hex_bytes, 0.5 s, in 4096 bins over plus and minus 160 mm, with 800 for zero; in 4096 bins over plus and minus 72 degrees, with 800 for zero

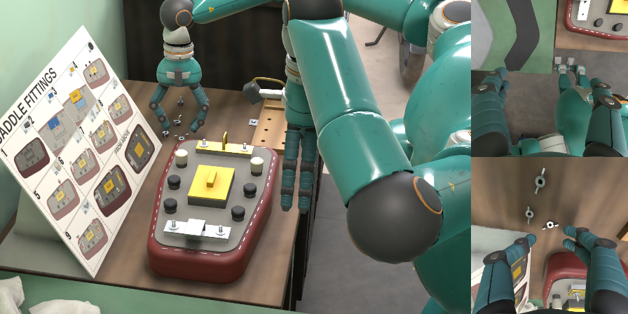R -107 864 1410, 0 99 -14, 100 0 3, 42, tips 0 -30 145, 12 29 146, -12 29 146. L 99 622 896, 0 100 0, 18 0 98, 126, tips 0 75 145, 12 -74 147, -12 -74 147. Base. Camera 912, 1 56 83, 100 -1 0

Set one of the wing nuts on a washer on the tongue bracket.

82980A971803800815AB0800800800800800800800800800800800800800800800000800800800800800800800800800800800800
